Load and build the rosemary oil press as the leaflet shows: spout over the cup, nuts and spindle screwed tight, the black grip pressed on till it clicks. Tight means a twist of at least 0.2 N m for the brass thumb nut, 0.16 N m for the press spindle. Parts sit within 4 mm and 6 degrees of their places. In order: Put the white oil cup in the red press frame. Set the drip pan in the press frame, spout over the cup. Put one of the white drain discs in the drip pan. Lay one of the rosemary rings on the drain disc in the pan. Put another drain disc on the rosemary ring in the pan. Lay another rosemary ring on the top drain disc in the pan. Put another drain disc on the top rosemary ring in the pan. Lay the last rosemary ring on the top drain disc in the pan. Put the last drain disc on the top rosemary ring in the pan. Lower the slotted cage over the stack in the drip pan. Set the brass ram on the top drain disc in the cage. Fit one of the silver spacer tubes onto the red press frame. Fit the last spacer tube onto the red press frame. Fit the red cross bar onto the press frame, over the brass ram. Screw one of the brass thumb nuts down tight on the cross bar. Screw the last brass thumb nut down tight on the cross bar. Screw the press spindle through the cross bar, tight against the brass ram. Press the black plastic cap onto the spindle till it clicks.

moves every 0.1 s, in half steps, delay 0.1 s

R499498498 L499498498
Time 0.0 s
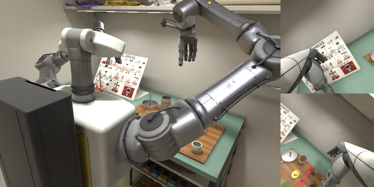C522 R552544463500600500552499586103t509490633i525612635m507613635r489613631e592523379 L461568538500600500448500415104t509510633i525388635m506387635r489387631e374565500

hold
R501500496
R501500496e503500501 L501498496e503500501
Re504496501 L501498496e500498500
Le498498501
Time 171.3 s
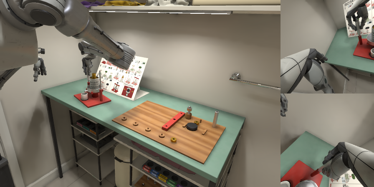C522 R415590552501600500436500577008t516536634i526560635m508561636r489546560e480541460 L357583508500600500516500401104t509510633i525388635m506387635r489387631e306587444

R500510497t499504499i499499500m499498499
R501504496t500499500i500501500m500501500
hold
R500498497t500499500i500501500m500501500
Rt500499500i499501500
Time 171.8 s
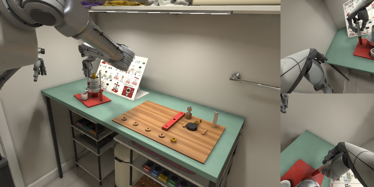C522 R415592552501600500436500577011t516534634i526562636m507563636r489546560e479542460 L357583508500600500516500401104t509510633i525388635m506387635r489387631e306587444

Rt500497500i499503500m500503500
Rt499493500i500509499m500509499r500499503
Rt499493500i500512499m500512499r500498506
Ri500508500m500507499r500497507
Rt500499500m500502500r500498507
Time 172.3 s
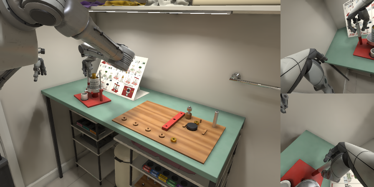C522 R415592552501600500436500577030t515527634i525573635m507574635r489544566e479542460 L357583508500600500516500401104t509510633i525388635m506387635r489387631e306587444

R501492499t500501500r500499505
R500470497t500502500
R500444497t500499500i500502500m500502500r500500502
R498418496
R494402489500502500500
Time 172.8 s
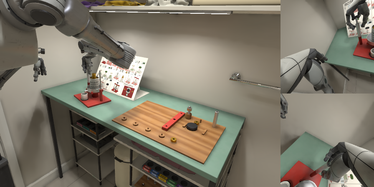C522 R415582552501600501436500577031t515527634i525574635m507574635r489543571e481538461 L357583508500600500516500401104t509510633i525388635m506387635r489387631e306587444

R493400469500508500500
R500412448499514501500
R528438430497518500500
R560464422497522500500
R581490423497524500500
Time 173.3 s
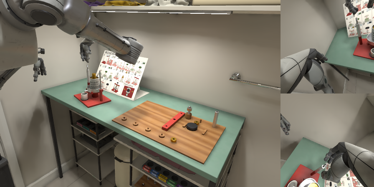C522 R420562538500600501447499585032t515526634i525575635m507575635r489543571e492534455 L357583508500600500516499401104t509510633i525388635m506387635r489387631e306587444

R588504430500524500500e563510422
R591514435499524499500
R593518439497524500500
R593520442497524500500
R596520442499526499500
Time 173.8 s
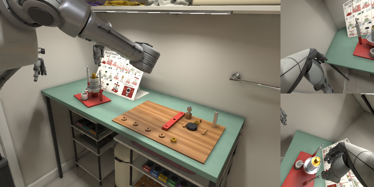C522 R444565522500600501467499594032t515526634i525575635m507575635r489543571e507538432 L358583508500600500516500401104t509510633i525388635m506387635r489387631e306587444

R597520443499526499500
R596520448499524499500
R596520448499524499500
R598518449499524499500
R598518449500524500500
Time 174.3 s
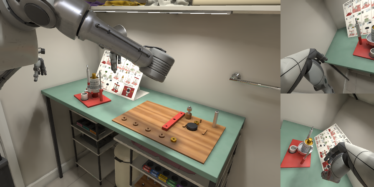C522 R470570508500600500490500599032t515526634i525575635m507575635r489543571e516537407 L358583508500600500516500401104t509510633i525388635m506387635r489387631e306587444

R596518451500524500500
R596518451499526499500
R595518452499526499500
R596518453499524499500
R598518452499524499500
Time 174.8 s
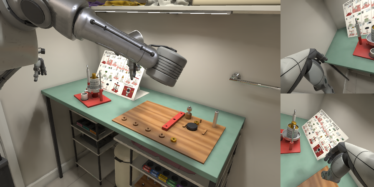C522 R497576495500600500512500599032t515526634i525575635m507575635r489543571e520532386 L358583508500600500516500401104t509510633i525388635m506387635r489387631e306587444

R596518453501526499500
R596516453501526499500e503474445
R598516455499524499500
R598516455499524499500
R598518455501524499500
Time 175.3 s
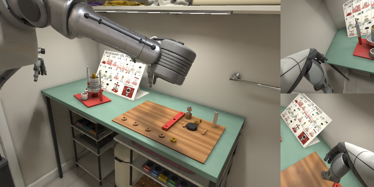C522 R523581483500600500534500594032t515526634i525575635m507575635r489543571e521525371 L358583508500600500516500401104t509510633i525388635m506387635r489387631e306587444

R596518453501526499500
R598518455499526499500
R596516456499524499500
R596516456500524497500
R596516456500524497500
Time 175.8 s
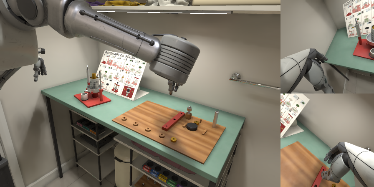C522 R550586471500600500555500584032t515526634i525575635m507575635r489543571e520522364 L358583508500600500516500401104t509510633i525388635m506387635r489387631e306587444

R596516456500526497500
R598516458500526497500
R596516456499524499500
R596516456499524499500
R594514459500524497500e505508521
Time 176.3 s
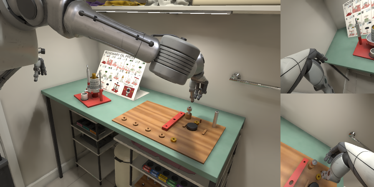C522 R577591460499600499572501569032t515526634i525575635m507575635r489543571e520523364 L358583508500600500516500401104t509510633i525388635m506387635r489387631e306587444

R587514464500522497500e505508524
R574512468500520497500
R560508474500516497500
R543506480500512497500
R528502488500508497500
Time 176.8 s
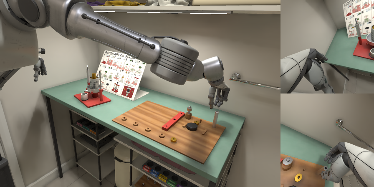C522 R595594452500600500582500557032t515526634i525575635m507575635r489543571e521524369 L358583508500600500516500401104t509510633i525388635m506387635r489387631e306587444

R511500494
R501498499
hold
R497496500500500500500
hold
hold
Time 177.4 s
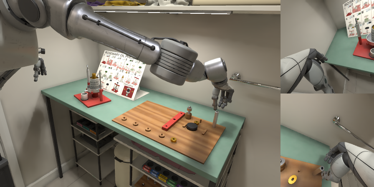C522 R598595451500600500583500555032t515526634i525575635m507575635r489543571e521525371 L358583508500600500516500401104t509510633i525388635m506387635r489387631e306587444

hold
hold
hold
R493496502
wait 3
R497518500
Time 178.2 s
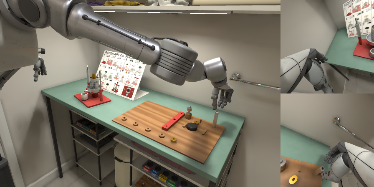C522 R598595451500600500583500555032t515526634i525575635m507575635r489543571e521525371 L358583508500600500516500401104t509510633i525388635m506387635r489387631e306587444

R497538500
R496548499
R497548497
R496546499
R496542499
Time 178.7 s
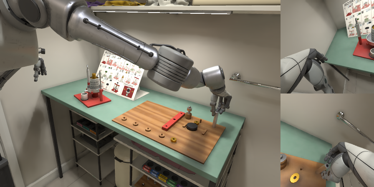C522 R598606451500600500583500555032t515526634i525575635m507575635r489543571e519532375 L358583508500600500516500401104t509510633i525388635m506387635r489387631e306587444

R497532497501500499500
R496520499t500501500i500499500m500498500
R499510499t501505500i500495500m500495500
hold
Ri500495500m500495500
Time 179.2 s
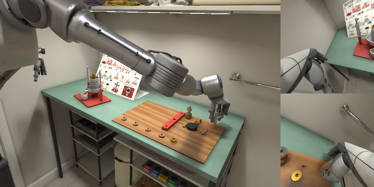C522 R598613451500600500583500555027t515529634i525572635m507572635r489543571e517536377 L358583508500600500516500401104t509510633i525388635m506387635r489387631e306587444

Rt501503500i500495500m500495500
Rt500503500i500495500m500495500
Ri500495500m500495500
Rt501503500i500495500m500495500
Rt501503500i500495500m500495500
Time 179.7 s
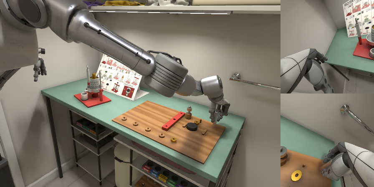C522 R598613451500600500583500555015t516533634i525565635m507565635r489543571e517536377 L358583508500600500516500401104t509510633i525388635m506387635r489387631e306587444

Rt501504500i500495500m500499500
R496498499t500499500i500495500
Ri500494500
Rt500505499i500498499m499496499
Rt501512497i499496497m499493497r500501498
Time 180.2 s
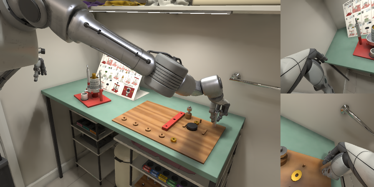C522 R598613451500600500583500555011t516533634i526559636m507564636r489543571e517536377 L358583508500600500516500401104t509510633i525388635m506387635r489387631e306587444

Rt501514496i498495497m499493497r500500497
Rt501512497m500493497r500500497
Rt501511497r500500497
R497492500t501512497i499494498m500493497r500500497
R497472500t500512497r500500497
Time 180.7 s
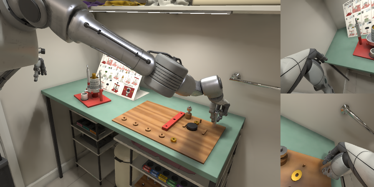C522 R598613451500600500583500555008t516536634i526559635m507562635r489543567e517536377 L358583508500600500516500401104t509510633i525388635m506387635r489387631e306587444

R494446500t500513496r500500497
R483422503500496500500t500513496m500492497r500501497
R468410511500492500500t500514495i498493497r500501497e516444466
R441422524501484501500t500515495i498492497m500491496r500501497
R418444535501476501500t500516495r500501498
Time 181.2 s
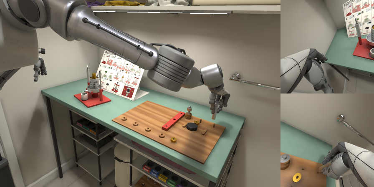C522 R595599453501600500582499557008t516536634i526559635m507562636r489544563e520528370 L358582508500600500516500401104t509510633i525388635m506387635r489387631e306587444

R404460541499472501500t500516495m499490495
R399468543499472501500t500516495r500502499
R397474543500472503500t500516495
R398474541500472503500t500516495
R397472543500470503500t500516495
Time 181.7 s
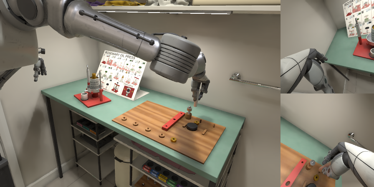C522 R568588464501600500564499577007t516536634i526558635m507562635r489547560e520521363 L358583508500600500516500401104t509510633i525388635m506387635r489387631e306587444

R397472543501470501500t500516495
R398472544501470501500t500516495
R398474544500472503500t500516495e508492518
R398472544500472503500t500516495i498493497
R397472543500470503500t500516495
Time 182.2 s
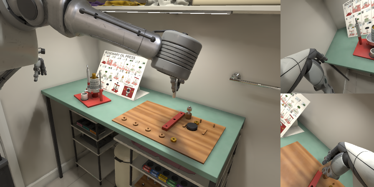C522 R545582474501600500545500589007t516536634i526558635m507562635r489547560e521519365 L358582508500600500516500401104t509510633i525388635m506387635r489387631e306587444

R397472543501470501500t500516495
R397472543501470501500t500516495
R397474543499472501500t500516495
R398472544499472501500t500516495
R398472544501472501500t500516495
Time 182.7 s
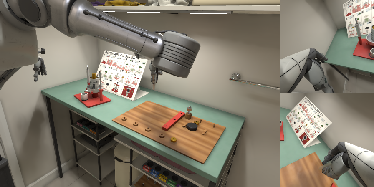C522 R516575487501600500517500598007t516536634i526558635m507562635r489547560e523522376 L358582508500600500516500401104t509510633i525388635m506387635r489387631e306587444

R399472543501470501500t499516495
R398472541501470501500t499516495
R398472541500472500500t499516495i498494498
R398474541499472501500t499516495
R399472543499472501500t499516495
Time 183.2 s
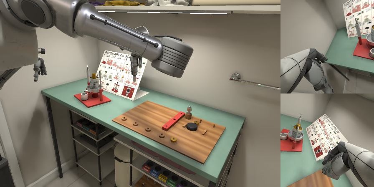C522 R489568498501600500491500600007t516537634i526559635m507562635r489547560e523527393 L358582508500600500516500401104t509510633i525388635m506387635r489387631e306587444

R399472543501472501500t499516495
R398472541501472501500t499516494i498493497
R398474541500472500500t499516494
R401474541500472500500t499516495
R406478538501474501500t499516495
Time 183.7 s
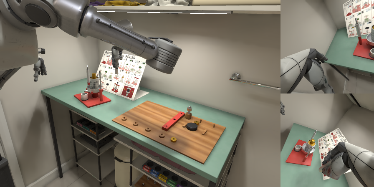C522 R463562510501600500466500594007t516537634i526559635m507562635r489547560e518529417 L358583508500600500516500401104t509510633i525388635m506387635r489387631e306587444

R413480534501476501500t499516495
R426486529501478501500t499516495
R440492523501484501500t498516495
R459500514500490500500t498516495
R478506506500494500500t498516495
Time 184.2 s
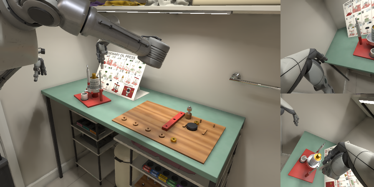C522 R445559518500600500449500586007t516536634i526559635m507562635r489547560e512530431 L358583508500600500516500401104t509510633i525388635m506387635r489387631e306587444

R490506502t498516495i498494498
R496504499t498516495
R499504499t498516495
Rt498516494
Rt498516494
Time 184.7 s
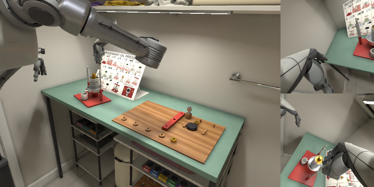C522 R442561519500600500447500585008t516537634i525559635m507562635r489547560e511531433 L358583508500600500516500401104t509510633i525388635m506387635r489387631e306587444

Rt498516494
Rt497516495
Rt497516495
Rt497516495
Rt497516495
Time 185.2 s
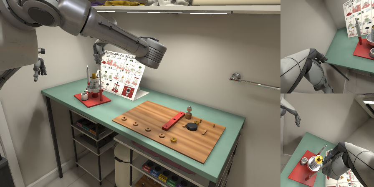C522 R442561519500600500447500585008t516537634i525559635m507562635r489547560e511531433 L358583508500600500516500401104t509510633i525388635m506387635r489387631e306587444

R500500497t497516495
R501500496t497516494
Rt497516494
Rt497516494
Rt496516495
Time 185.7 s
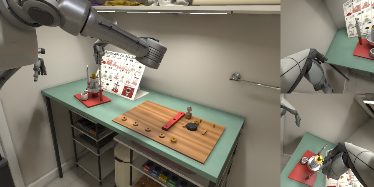C522 R442561519500600500447500585007t516537634i525559635m507562635r489547560e511531433 L358583508500600500516500401104t509510633i525388635m506387635r489387631e306587444

Rt496516495
R499500499t496516495
R497502497t496516495i499494498
R497504497t496516495
R497506497t496516495
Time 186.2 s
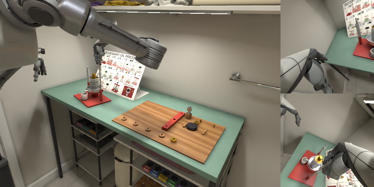C522 R442561519500600500447500585008t516537634i526559635m507562635r489547560e511532432 L358583508500600500516500401104t509510633i525388635m506387635r489387631e306587444

R499508499t496516494
R499508499t496516494
R499508499t495516494
R499508499t495515495
R497510497t495515495
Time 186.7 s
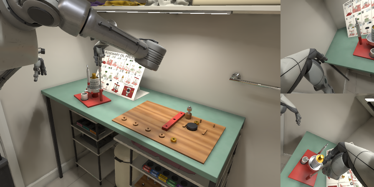C522 R442564519500600500447500585007t516537634i526559635m507562635r489547560e510533432 L358583508500600500516500401104t509510633i525388635m506387635r489387631e306587444

R497510497t495515495
R499508499t495516495
R499508499t495516495
R500508497t495516494
R498510496t495516494
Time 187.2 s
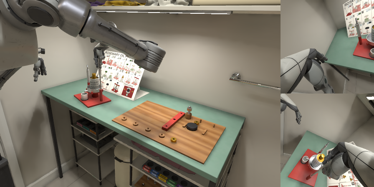C522 R442566519500600500447500585007t516537634i526559635m507562635r489547560e510534431 L358583508500600500516500401104t509510633i525388635m506387635r489387631e306587444

R499512499t495516494
R499504499t495516494
Rt494516495
Rt494516495
Rt494516495
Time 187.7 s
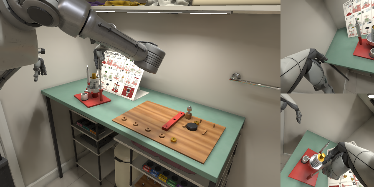C522 R442568519500600500447500585008t516537634i526559635m507562635r489547560e509535431 L358583508500600500516500401104t509510633i525388635m506387635r489387631e306587444

R499508499t494516494i499495498
R499528499t494516494
R498544496t494516494
R498552496t494515494
R500554497t494515495
